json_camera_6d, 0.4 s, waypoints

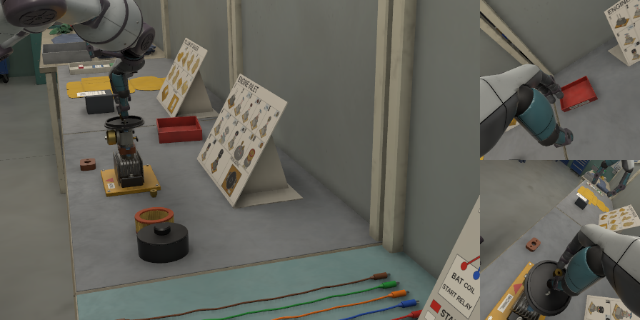R -329 -140 1788, 2 96 30, -36 -27 89, 7, tips 22 39 153, 24 78 155, 9 54 93. L -451 -366 2143, 3 95 32, -95 12 -28, 70, tips 21 -13 153, 34 -103 155, 9 -103 154. Base. Camera 628, -3 -95 -31
{"right": {"position": [-0.329, -0.140, 1.788], "rotation": [-0.931, 0.122, -0.343, -0.364, -0.270, 0.891], "gripper": 0.007, "thumb": [0.022, 0.039, 0.153], "index": [0.024, 0.078, 0.155], "middle": [0.009, 0.054, 0.093]}, "left": {"position": [-0.451, -0.366, 2.143], "rotation": [0.309, 0.292, -0.905, -0.951, 0.123, -0.285], "gripper": 0.070, "thumb": [0.021, -0.013, 0.153], "index": [0.034, -0.103, 0.155], "middle": [0.009, -0.103, 0.154]}, "base": [0.000, 0.000, 0.000]}

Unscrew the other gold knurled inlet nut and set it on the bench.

{"right": {"position": [-0.329, -0.134, 1.791], "rotation": [-0.999, 0.032, -0.027, -0.036, -0.318, 0.947], "gripper": 0.000, "thumb": [0.023, 0.051, 0.150], "index": [0.025, 0.067, 0.151], "middle": [0.009, 0.053, 0.089]}, "left": {"position": [-0.451, -0.366, 2.144], "rotation": [0.309, 0.293, -0.905, -0.951, 0.123, -0.285], "gripper": 0.070, "thumb": [0.022, -0.012, 0.153], "index": [0.034, -0.103, 0.155], "middle": [0.009, -0.103, 0.154]}, "base": [0.000, 0.000, 0.000]}
